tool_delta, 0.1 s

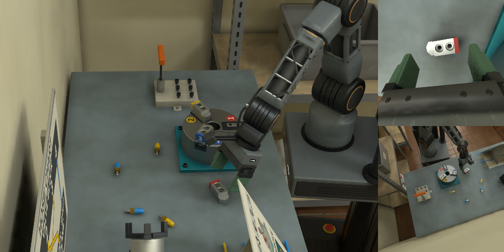R 148 1094 1166, -38 91 -18, -44 0 90, 84. Base. Camera 1162, 3 63 78, 100 -5 0

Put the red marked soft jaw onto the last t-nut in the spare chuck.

R499500505501500500500 B500500500
